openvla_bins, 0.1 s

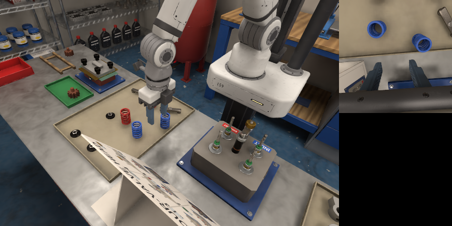R -39 9 649, -5 73 68, 65 -49 58, 50. Base. Camera 570, 6 -73 -68

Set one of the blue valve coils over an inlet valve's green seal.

114 129 133 128 128 128 115 128 128 128
